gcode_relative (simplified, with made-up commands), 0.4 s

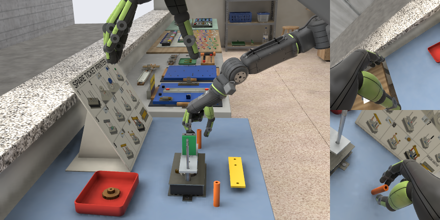R 466 -477 53, 0 0 -100, 100 -6 0, 27, tips 15 26 125, 23 67 125, 7 68 126, -10 40 66, -21 39 59. L 551 66 411, 0 0 -100, -100 0 0, 96, tips 15 12 123, 21 -106 124, 4 -106 125, -13 -107 122, -28 -104 102. Base. Camera 503 619 513, 6 -94 -33, -100 -5 -3

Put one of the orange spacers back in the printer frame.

T1 G91 G1 X-0.1 Y0.7 Z0.0 A0.1 B0.1 C0.0 S16.9
T1 M100 (thumb) 0.5 6.4 0.1
T1 M100 (index) 0.0 -4.1 0.0
T1 M100 (middle) 0.0 -6.5 -0.2
